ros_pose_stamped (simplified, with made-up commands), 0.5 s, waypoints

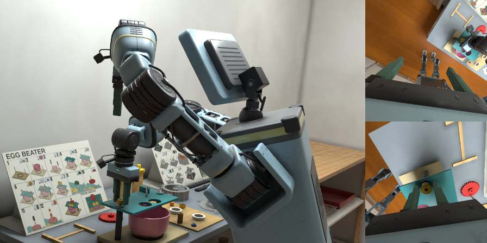R 493 -91 982, 0 0 -100, 89 -45 0, 35. L 406 161 1332, 0 0 -100, 0 -100 0, 110. Base. Camera -104 1510 1544, 24 -96 -16, -96 -26 9
right_pose: {position: {x: 0.4931, y: -0.0911, z: 0.9824}, orientation: {x: -0.851, y: -0.526, z: -0.001, w: 0.001}}
right_gripper: {position: 0.0351}
left_pose: {position: {x: 0.4061, y: 0.1607, z: 1.3322}, orientation: {x: 1.000, y: 0.000, z: 0.001, w: 0.000}}
left_gripper: {position: 0.1100}
base: {forward: 0.0000, left: 0.0000, turn_left: 0.000}

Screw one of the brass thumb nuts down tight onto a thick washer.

right_pose: {position: {x: 0.4930, y: -0.0909, z: 0.9812}, orientation: {x: -0.422, y: -0.906, z: 0.000, w: 0.001}}
left_pose: {position: {x: 0.4063, y: 0.1608, z: 1.3319}, orientation: {x: 1.000, y: 0.000, z: 0.000, w: 0.000}}
base: {forward: 0.0000, left: 0.0002, turn_left: 0.000}
